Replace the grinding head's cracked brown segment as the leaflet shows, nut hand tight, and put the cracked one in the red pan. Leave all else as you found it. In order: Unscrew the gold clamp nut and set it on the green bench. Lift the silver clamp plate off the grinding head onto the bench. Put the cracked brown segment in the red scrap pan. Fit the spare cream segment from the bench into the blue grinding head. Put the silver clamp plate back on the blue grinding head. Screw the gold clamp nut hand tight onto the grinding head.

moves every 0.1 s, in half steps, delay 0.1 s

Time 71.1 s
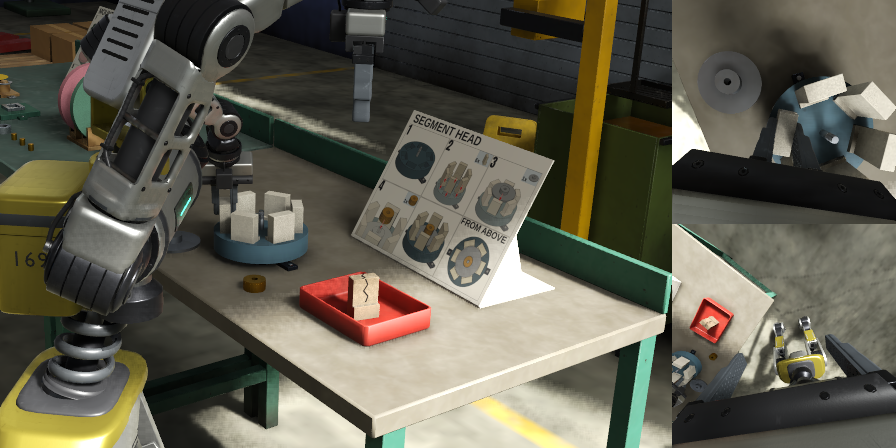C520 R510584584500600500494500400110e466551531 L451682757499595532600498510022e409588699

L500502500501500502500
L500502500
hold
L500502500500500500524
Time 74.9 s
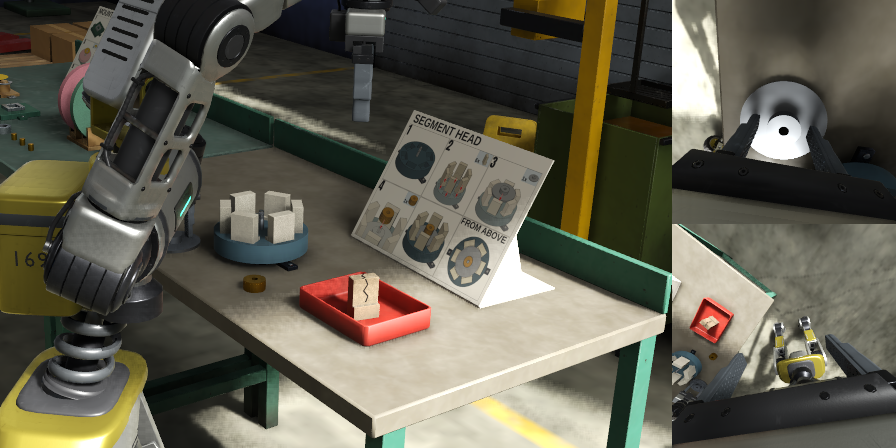C520 R510584584500600500494500400110e466551531 L422700766500600500585500552066e406611705

hold
hold
L502498499
L502486499
L500468500
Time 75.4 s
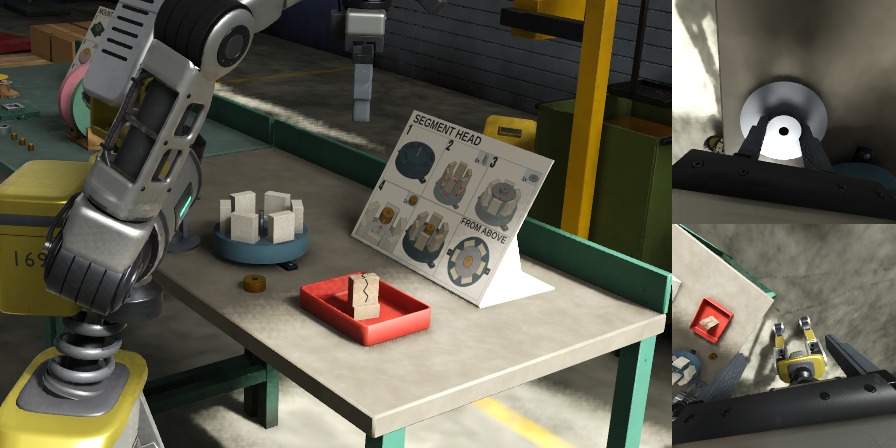C520 R510584584500600500494500400110e466551531 L422700766500600500585500553044e406611705

L497436499
L499408498
L500394500
L504396500500498500500
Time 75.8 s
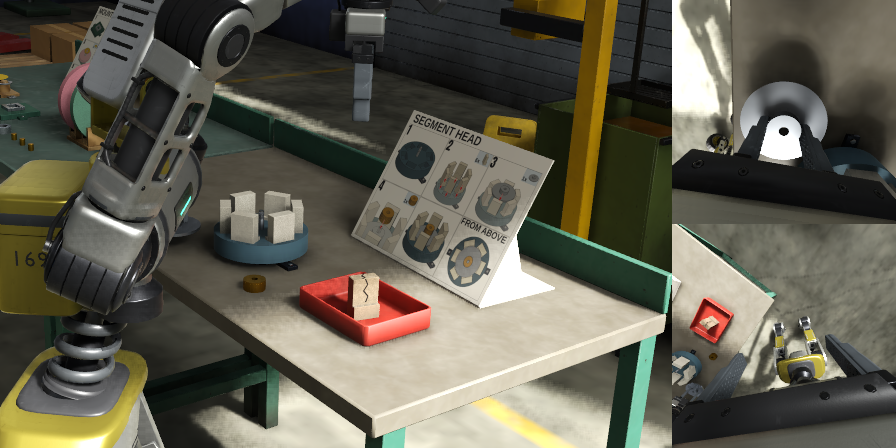C520 R510584584500600500494500400110e466551532 L422689766500600500585500552044e404604702

L529408495500492500500
L559426489500484500500
L590458483500476500500
L610486480499470498500
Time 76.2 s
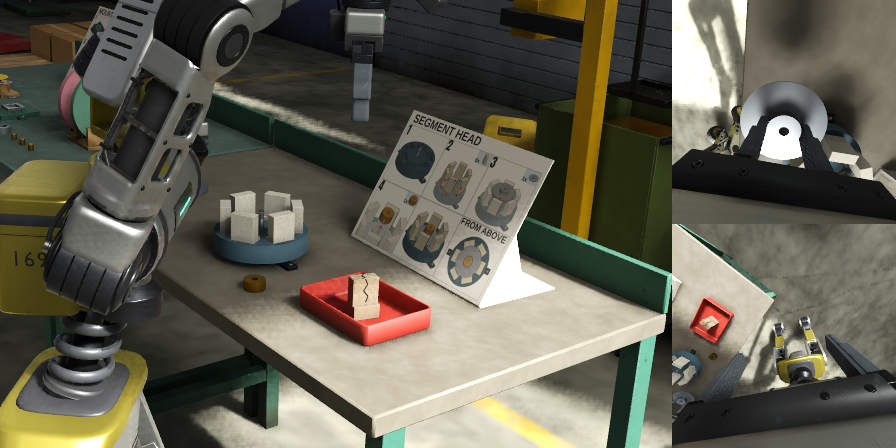C520 R510584584500600500494500400110e466551532 L429669765499600500582500558044e405595700

L618498478499468498500
L617498479502466499500
L612496479502468499500e556492519
L602498482500472500500e555498518
